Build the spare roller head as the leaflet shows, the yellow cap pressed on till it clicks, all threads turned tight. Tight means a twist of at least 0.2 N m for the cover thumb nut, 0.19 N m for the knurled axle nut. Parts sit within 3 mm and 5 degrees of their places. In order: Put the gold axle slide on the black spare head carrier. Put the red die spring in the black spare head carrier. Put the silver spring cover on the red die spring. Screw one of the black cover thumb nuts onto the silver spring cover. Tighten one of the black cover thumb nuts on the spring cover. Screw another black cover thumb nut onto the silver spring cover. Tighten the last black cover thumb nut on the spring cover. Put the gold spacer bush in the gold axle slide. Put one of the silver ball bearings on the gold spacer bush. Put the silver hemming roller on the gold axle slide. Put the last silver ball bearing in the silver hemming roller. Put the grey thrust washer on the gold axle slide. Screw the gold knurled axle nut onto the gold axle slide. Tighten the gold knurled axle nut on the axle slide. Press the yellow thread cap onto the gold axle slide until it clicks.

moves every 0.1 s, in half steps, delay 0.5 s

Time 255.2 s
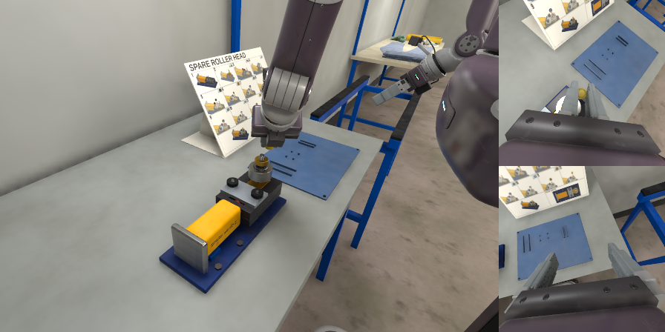C533 R604563452448573544565500576094e635453427 L516576390498576565600500503018e532467334

hold
hold
hold
hold
hold
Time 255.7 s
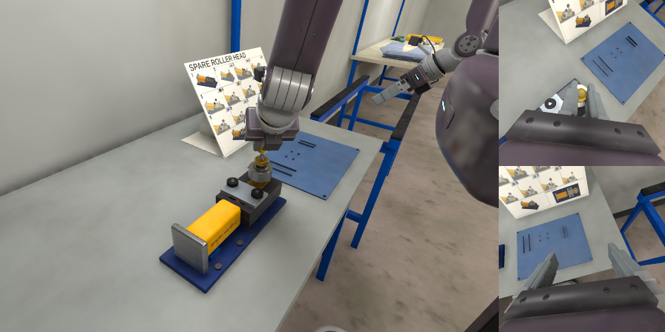C533 R604564453448573544565500576094e635453427 L513575384494577564599499510018e531465331

hold
L501500498
L503504499
L503506499
L501508498
L501510498
L499510496
L499508496
L501508498
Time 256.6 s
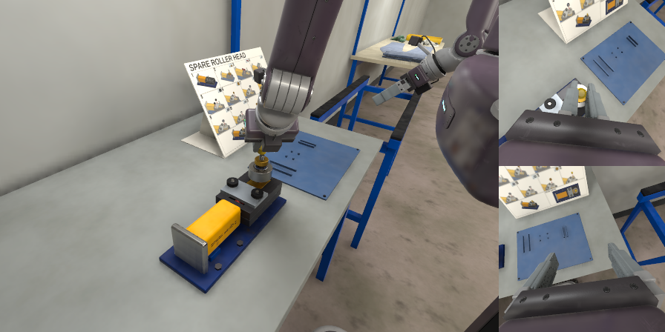C533 R604563452448573544565500576094e635453427 L513576385494577564599499510018e531466331

L501510498
L501514498
L499516497
L498500499500500500500
hold
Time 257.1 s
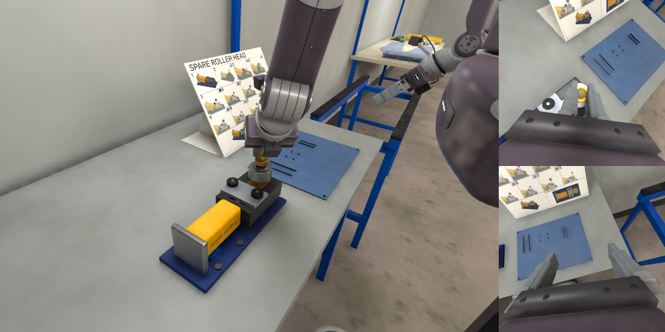C533 R604563453448573544565500576094e635453427 L513579385494577564599499510018e531469332

hold
L499500497500500500500
hold
hold
L499498497
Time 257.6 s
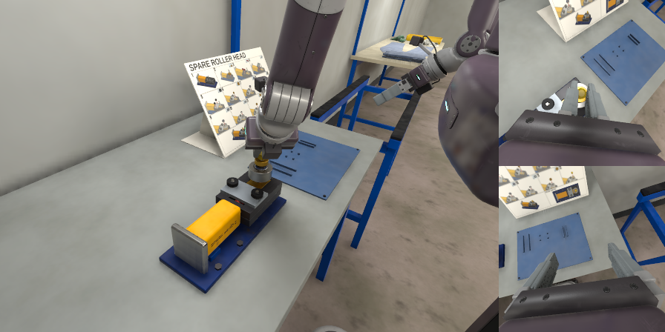C533 R604564452448573544565500576094e635453427 L513579385493576565599500510018e531469332

L499496497
hold
L499494497500500500500
hold
hold
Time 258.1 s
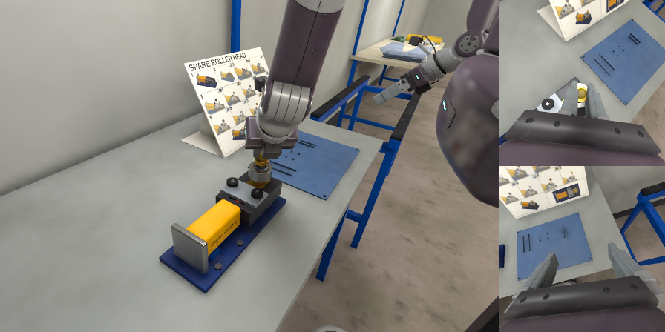C533 R604563452448573544565500576094e635453427 L513579385494576564599500510018e531469332

L501498496
hold
hold
hold
hold
hold
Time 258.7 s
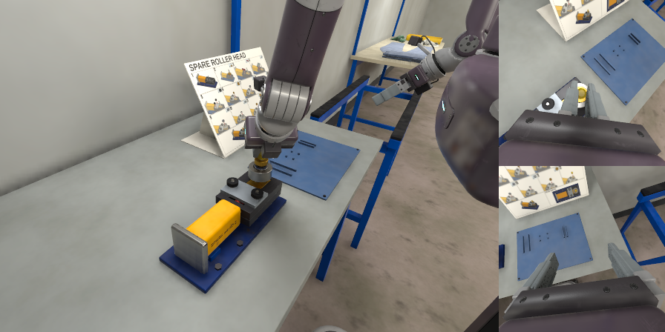C533 R604563453448573544565500576094e635453427 L513579385494577564599499510018e531469332

hold
hold
hold
L501498498500500500510
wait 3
L499490496
L499474497
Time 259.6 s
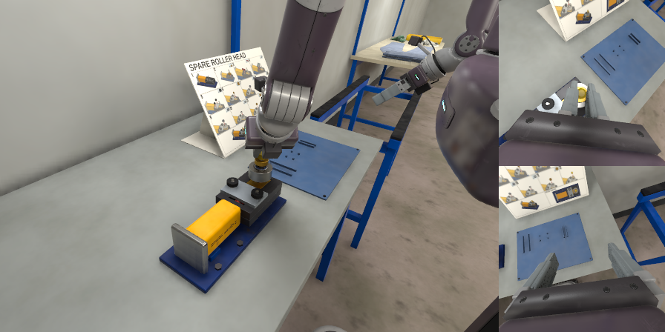C533 R604563453448573544565500576094e635453427 L513579385494577564599500510018e531469332

L502464494
L507464488
L517456472
L528442453
L537436439
L541434434
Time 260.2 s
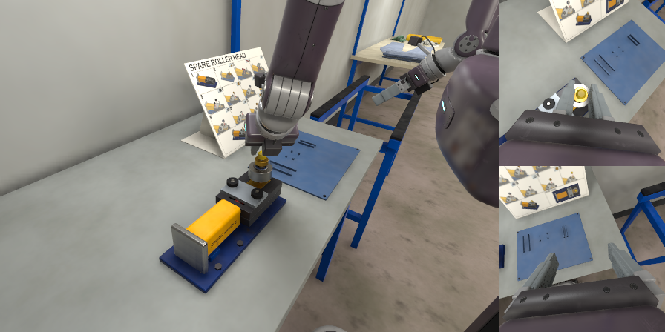C533 R604564453448573544565500576094e635453427 L513577385493577564599500510028e531467331

L539442440
L530456453
L520472469
L509484482
L503492491
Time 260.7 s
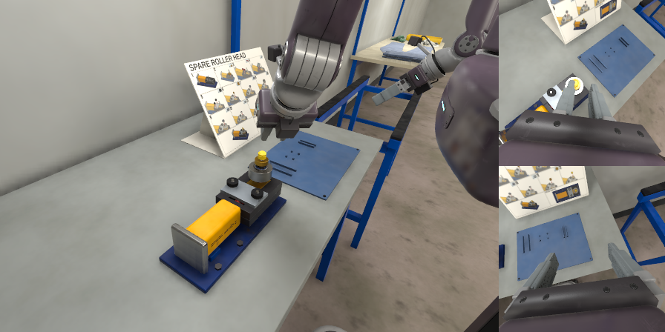C533 R604564453448573544565500576094e635453427 L519562375493577564599500511028e538453322

hold
hold
hold
hold
hold
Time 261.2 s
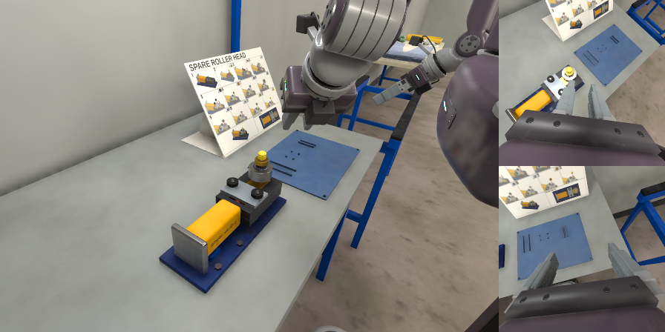C533 R604563452448573544565500576094e635453427 L526551364493576564599500511028e546442312

hold
hold
hold
hold
hold
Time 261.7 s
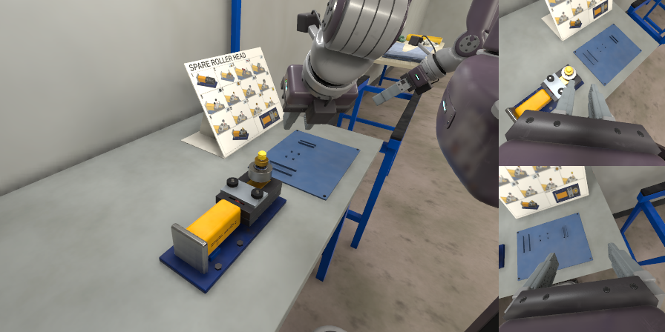C533 R604563452448573544565500576094e635453427 L526551364494577564599500510028e546441312

hold
hold
hold
hold
hold
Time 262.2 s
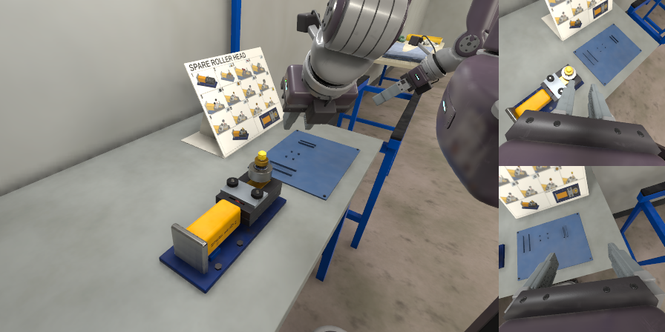C533 R604563452448573544565500576094e635453427 L526551364494577564599500510028e546441312

done
